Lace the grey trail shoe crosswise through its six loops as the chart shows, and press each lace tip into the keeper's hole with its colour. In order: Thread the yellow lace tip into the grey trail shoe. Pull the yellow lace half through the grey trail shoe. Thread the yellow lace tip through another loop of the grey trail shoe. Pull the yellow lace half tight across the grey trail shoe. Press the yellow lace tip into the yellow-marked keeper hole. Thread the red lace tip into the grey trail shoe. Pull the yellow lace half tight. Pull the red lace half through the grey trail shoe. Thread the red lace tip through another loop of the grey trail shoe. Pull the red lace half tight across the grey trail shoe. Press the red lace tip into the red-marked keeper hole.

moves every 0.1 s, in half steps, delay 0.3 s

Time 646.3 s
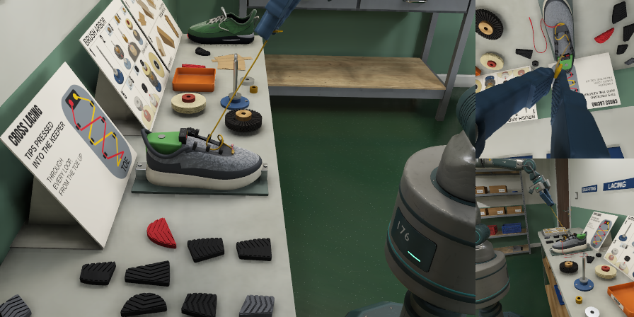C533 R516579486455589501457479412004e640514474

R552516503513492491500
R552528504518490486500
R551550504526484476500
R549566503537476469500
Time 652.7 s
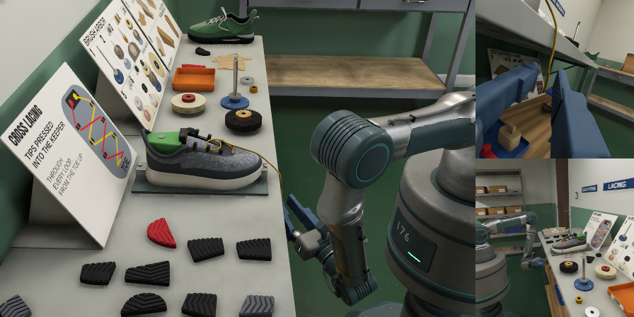C533 R537681485449476582585500553023e553604422

hold
hold
hold
hold
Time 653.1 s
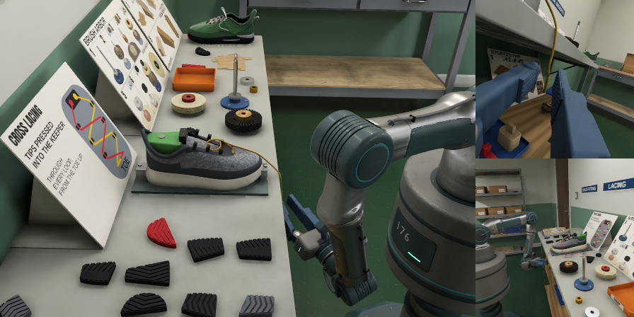C533 R537681485449476582585500553023e553604422

hold
hold
hold
hold
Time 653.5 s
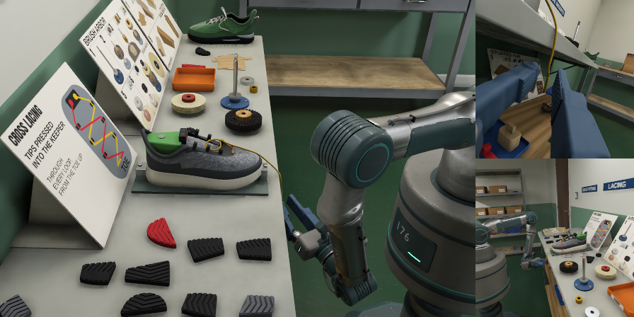C533 R537681485449476582585500553023e553604422

R492488509500500500492
R481480519
R478482524
R482488524
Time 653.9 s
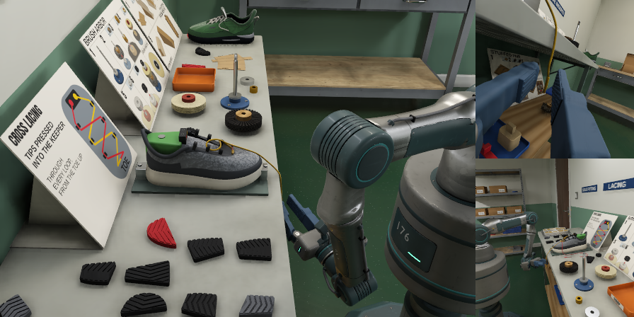C533 R537681485449476582585500553023e553604422

R490492515
hold
R501498498
hold
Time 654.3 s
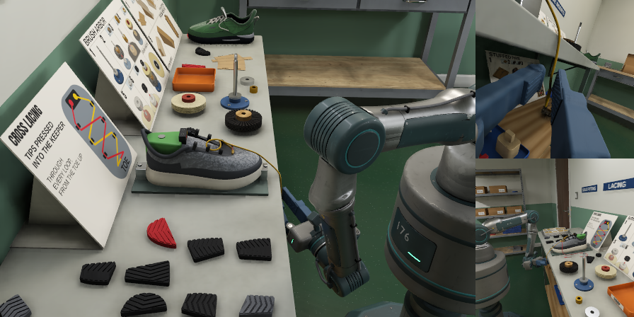C533 R533678489449476582585500553015e550601428

hold
hold
hold
hold
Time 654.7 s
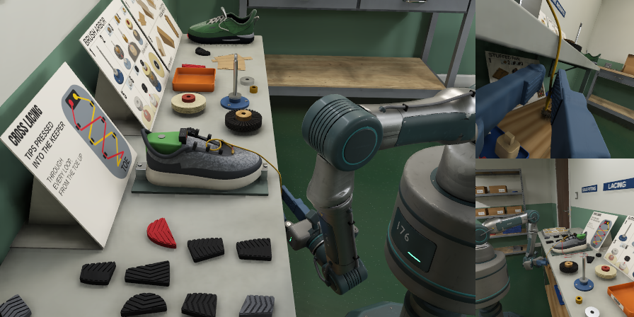C533 R532678490449476582585500553015e550600429

R503500499
hold
hold
hold
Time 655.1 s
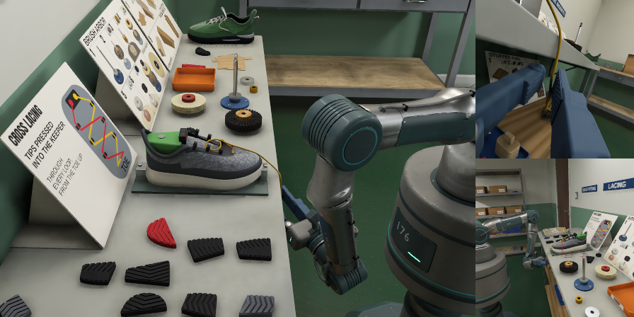C533 R532678490449476582585500553015e550600429

R502498501500500500491
hold
hold
hold
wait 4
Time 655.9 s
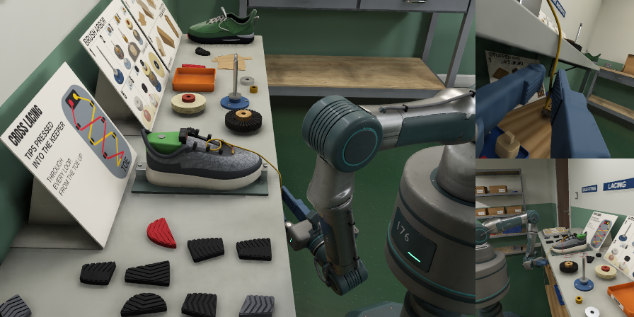C533 R533678490449476582585500553012e550601429

hold
hold
R531476496
R558452492499502502500
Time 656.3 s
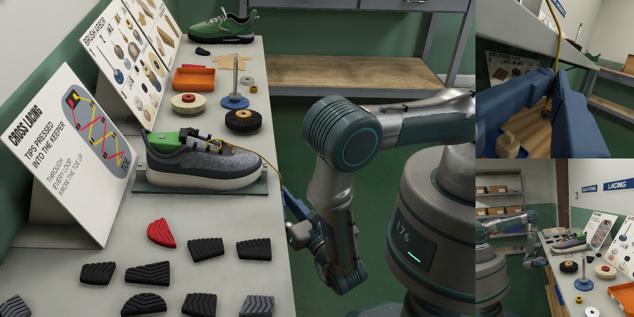C533 R533678490449476582585500553003e550601429

R554428494485516505500
R532416502471532507500
R518414506463542512500
R512422505460546512500
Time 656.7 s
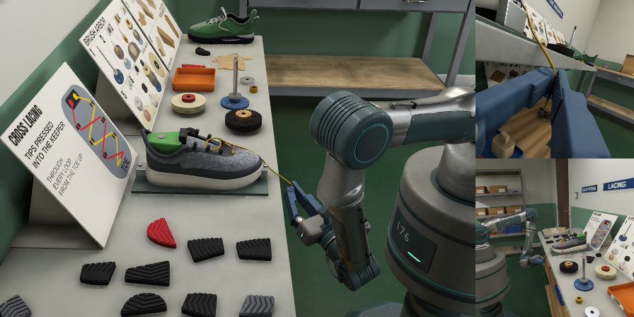C533 R540672488450477583586501552003e553597425

R508432504456550514500
R502438500451554514500
R499442497450556513500
R496446495449556514500
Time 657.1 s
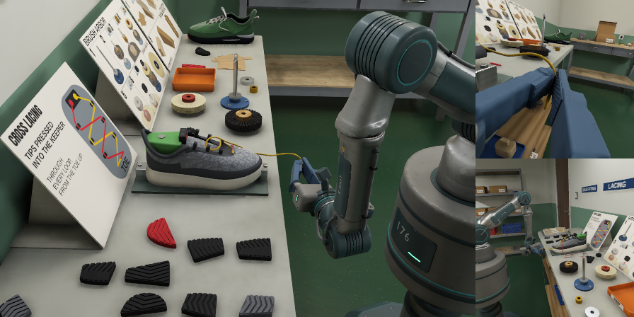C533 R544655489479499598596518521003e564565429

R493454492449556514500
R490460490449556515500
R487466487450556516500
R483468486450556514500
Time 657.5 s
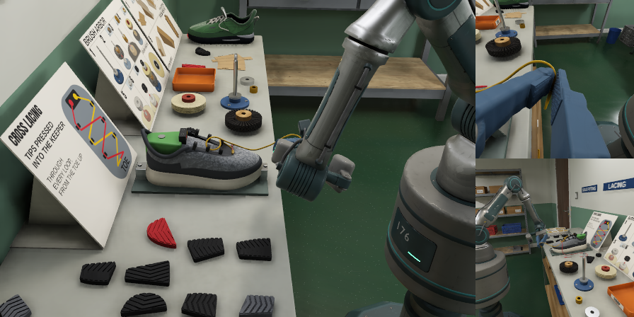C533 R543643488518536591592526472003e577541446

R476470482449556514500
R472474477451556514500
R466474475451556513500
R460474474448556514500
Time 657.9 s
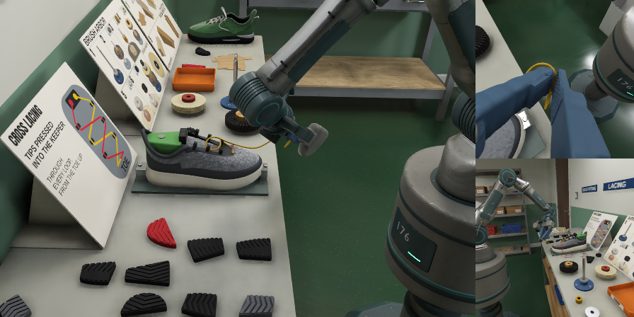C533 R540636485544569557568515429003e583532461

R452476475448558514500
R446480478450556515500
R438486483452554514500
R435492487452552513500
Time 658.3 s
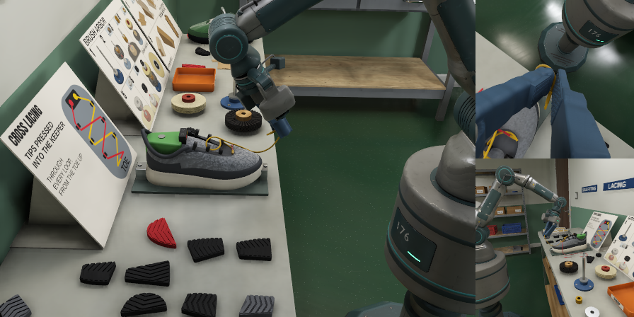C533 R531631479550587506532488406003e583531473

R428500493455550510500
R423504499460544510500
R431514509475528506500
R443524517
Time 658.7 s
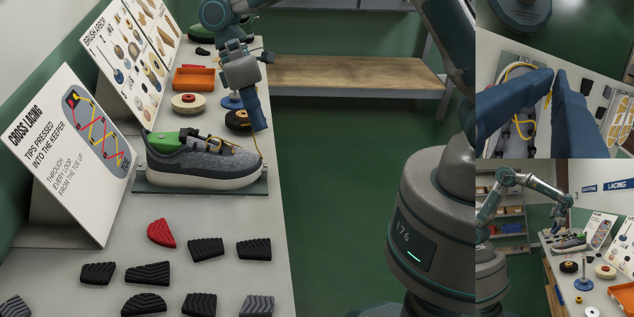C533 R516628476534584458498456410003e580534485

R454530521
R462526520
R480516512
R496504504
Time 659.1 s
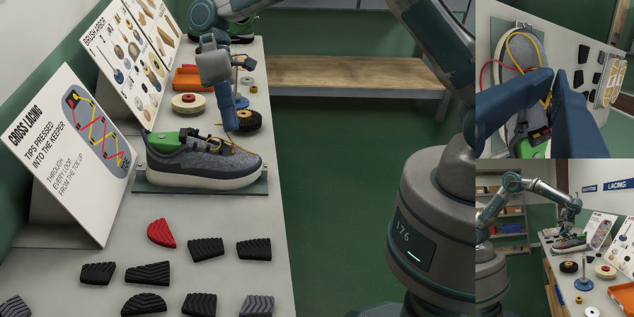C533 R501631479523577441485443419003e572542493

hold
hold
R502500498500500502500
hold
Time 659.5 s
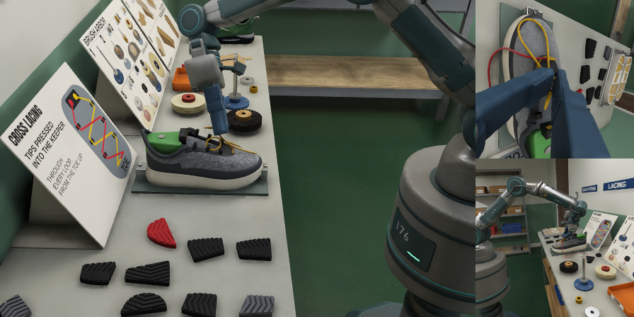C533 R497634481523577441485443419003e567548495

R498500500504504498500
R492504502512510494500
R488510502514510494500
R490510500510506498500
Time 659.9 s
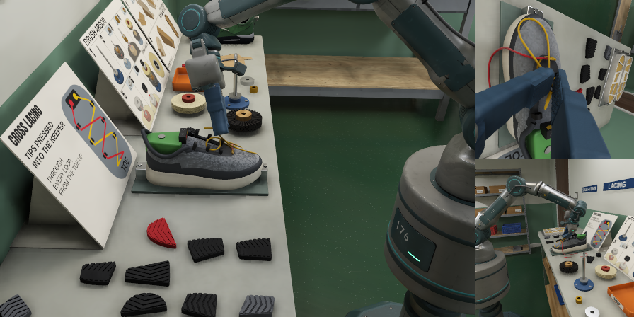C533 R497634481523578441485443419003e567548495

R494508502
hold
hold
hold
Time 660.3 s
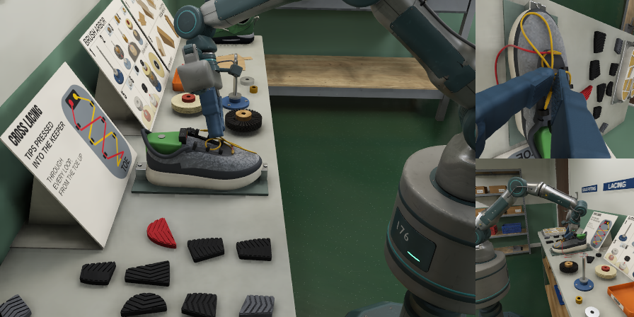C533 R494637482522581446479450416003e566549494

hold
hold
R504496498
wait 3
R504498498506498494500
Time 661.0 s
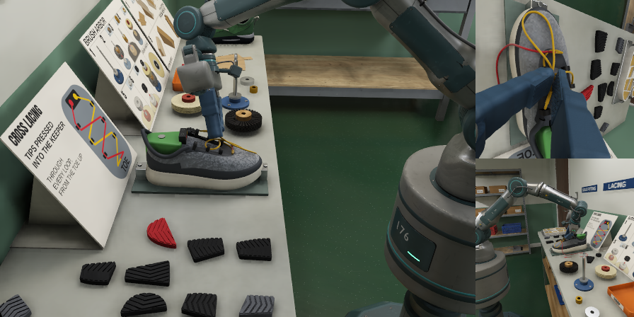C533 R494637482522581446479450416003e565549494

R504498498511496489500
R500498496509496491500
R498496498
R496498500
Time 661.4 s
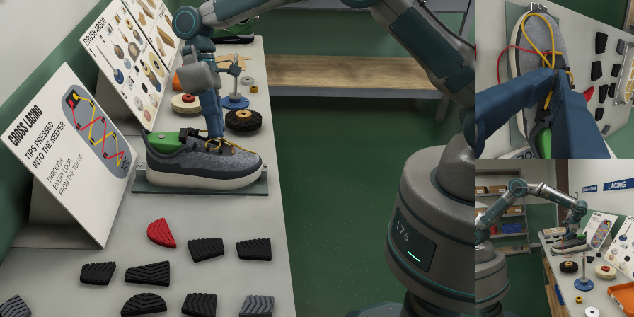C533 R494637482525582448478453415003e565550494

R496498500500500500500
hold
hold
R502498498
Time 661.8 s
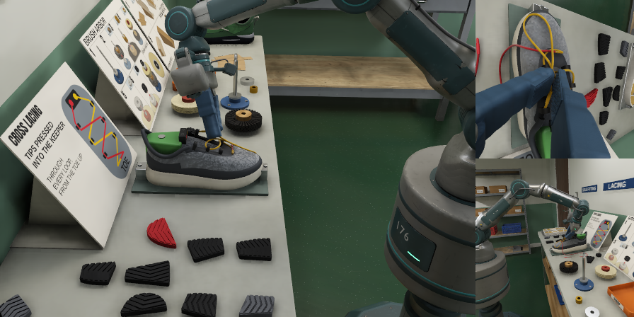C533 R493637482528583451478456413003e563552493

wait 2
R498498498498500502500
R496498498496500502500
R496498498494500502500
R496500498492500505500
R496500498490500505500
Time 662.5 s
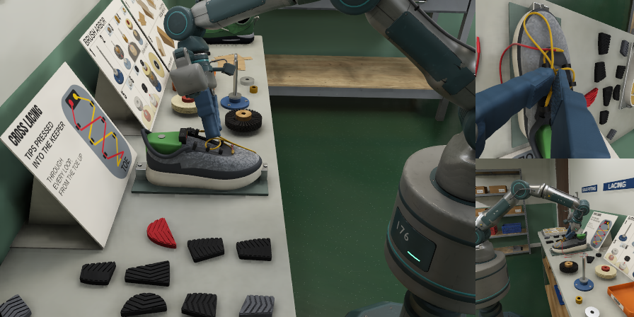C533 R492637482527583451478456413003e562553493

R496498498490500505500
R498498498492500502500
hold
hold
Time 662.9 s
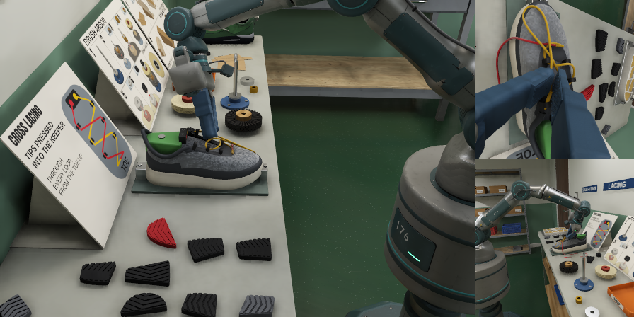C533 R491637482525581446479450416003e562554494

hold
R502498498500500502503
hold
hold
hold
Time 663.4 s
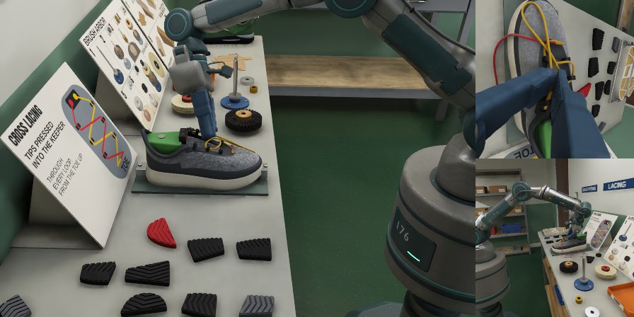C533 R490637482525579444480447417003e561555495

R504498498
hold
hold
hold
